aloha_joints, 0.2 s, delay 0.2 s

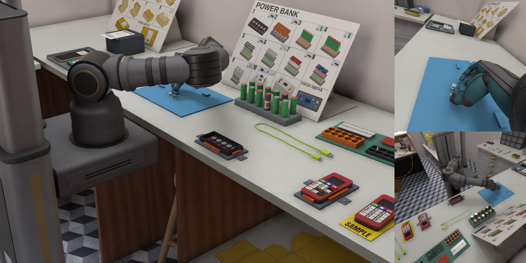R joints 50 82 81 104 -47 48 -15, 430 188 26, -42 24 -88, 50 86 0, 11, tips 15 23 91, 14 56 92, 5 36 62. Torso joints 506. Base. Camera -500 -1088 640, 57 70 -44, 78 -63 0
[0.878, 1.437, 1.416, 1.813, -0.815, 0.842, -0.265, 0.14, 0.015, 0.023, 0.091, 0.014, 0.056, 0.092, 0.005, 0.036, 0.062, 0.506, 0.000, 0.000, 0.000]

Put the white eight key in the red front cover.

[0.873, 1.434, 1.388, 1.844, -0.834, 0.789, -0.237, 0.14, 0.014, 0.023, 0.091, 0.014, 0.055, 0.092, 0.005, 0.036, 0.062, 0.506, 0.000, 0.000, 0.000]
